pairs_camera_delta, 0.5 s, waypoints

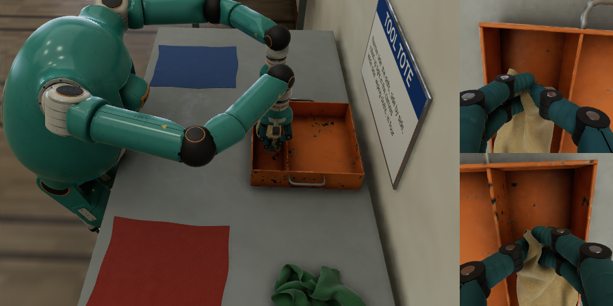R 126 -26 1312, -1 71 71, -100 -3 2, 0, tips 0 -10 146, 12 4 147, -12 6 145. L 136 -161 1442, 0 70 71, 100 3 -3, 0, tips 0 0 144, 12 -9 146, -12 -12 146. Base. Camera 1022, 0 -70 -71

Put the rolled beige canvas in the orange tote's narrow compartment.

R: position x=-1 y=+21 z=+21 rotation rx=+0.0 ry=+0.1 rz=-0.1 thumb thumb_x=+0 thumb_y=+30 thumb_z=-20 index index_x=+0 index_y=-25 index_z=-15 middle middle_x=+0 middle_y=-21 middle_z=-11 | L: position x=+0 y=+21 z=+21 rotation rx=-0.1 ry=+0.0 rz=-0.1 grip=+1 thumb thumb_x=+0 thumb_y=-27 thumb_z=-20 index index_x=+0 index_y=+25 index_z=-13 middle middle_x=+0 middle_y=+23 middle_z=-12
